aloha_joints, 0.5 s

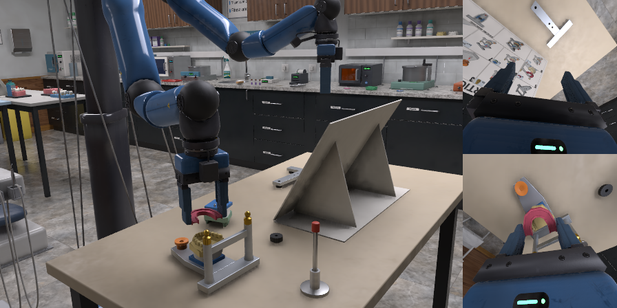R joints 49 21 80 0 -102 4, 399 -579 114, 0 0 -100, 80 60 0, 64. L joints -25 49 66 0 -115 25, 625 -39 301, 0 0 -100, 0 100 0, 94. Torso joints 830. Base. Camera 631 -1333 439, -22 94 -25, 98 21 -4
[-0.438, 0.852, 1.156, 0.000, -2.008, 0.437, 1.00, 0.850, 0.370, 1.404, 0.000, -1.777, 0.072, 0.68, 0.830, 0.000, 0.000, 0.000]

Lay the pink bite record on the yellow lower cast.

[-0.437, 0.851, 1.158, 0.000, -2.009, 0.437, 1.00, 0.851, 0.398, 1.288, 0.003, -1.688, -0.302, 0.57, 0.830, 0.000, 0.000, 0.000]
